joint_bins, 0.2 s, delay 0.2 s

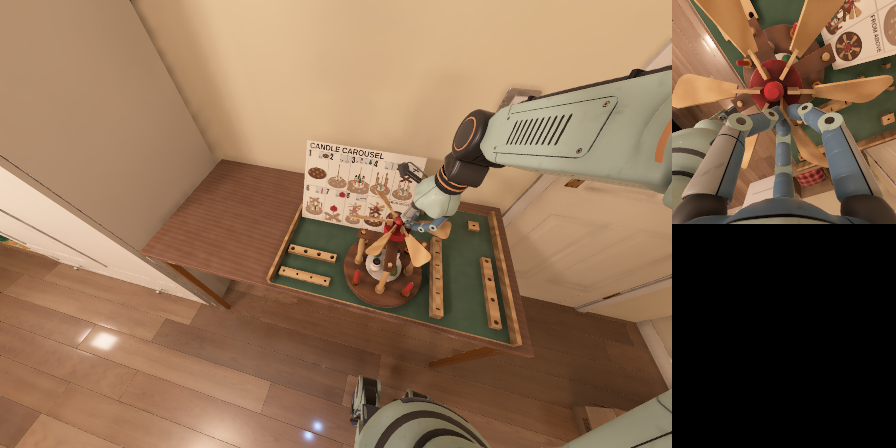R joints -12 5 111 10 52 64, 411 125 298, 6 18 -98, 53 -84 -12, 1, tips 0 -7 146, 10 6 147, -6 3 146. Torso joints 282. Base. Camera 43 228 743, 57 15 -81, 25 -97 0

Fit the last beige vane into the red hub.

123 128 127 118 129 143 0 128 128 128 128 128 128 128 128 128 128 128 128 128
